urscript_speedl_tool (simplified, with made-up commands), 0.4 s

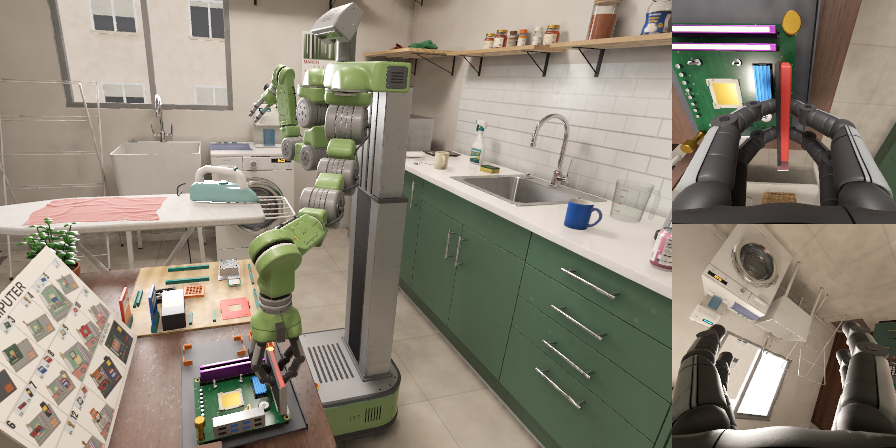R -331 150 1961, -44 62 65, -55 39 -74, 126, tips 18 -74 147, 18 74 147, -18 74 147, -18 -74 147. L -95 547 646, 0 100 0, 94 0 33, 7, tips 18 10 146, 18 -13 145, -18 -12 146, -18 11 145. Base. Camera 1381, 1 34 94, 100 -4 0

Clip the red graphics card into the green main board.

right: speedl(in_tool([0.000, -0.002, 0.003, 0.00, 0.00, 0.00]), a=5)
right: rq_move(0)
right: set_thumb([0.000, 0.000, 0.000])
right: set_index([0.000, 0.000, 0.000])
right: set_middle([0.000, 0.000, 0.000])
right: set_ring([0.000, 0.000, 0.000])
left: speedl(in_tool([0.001, 0.003, 0.018, 0.01, 0.00, 0.00]), a=5)
left: rq_move(255)
left: set_thumb([0.000, 0.000, 0.002])
left: set_index([0.000, 0.000, 0.000])
left: set_middle([0.000, -0.002, 0.002])
left: set_ring([0.000, -0.003, -0.003])
set_base([0.000, 0.000, 0.000])
